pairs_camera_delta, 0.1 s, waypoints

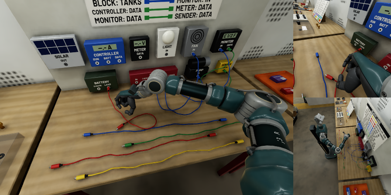R -107 63 572, -29 86 42, -76 -47 44, 14, tips 17 26 106, 17 68 107, 7 43 74, -10 40 66, -21 39 60. Base. Head -12 45. Camera 522, 0 -71 -71

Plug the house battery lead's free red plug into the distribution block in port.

position x=+7 y=+33 z=+20 rotation rx=-6.9 ry=+1.1 rz=+6.5 grip=-1 thumb thumb_x=+1 thumb_y=+0 thumb_z=+0 index index_x=+0 index_y=+1 index_z=+0 middle middle_x=+0 middle_y=+0 middle_z=+0 ring ring_x=+0 ring_y=+0 ring_z=+0 little little_x=+0 little_y=+0 little_z=+0 | base forward=+0 left=+0 turn_left=+0.0 | head pan=+0.0 tilt=-0.2
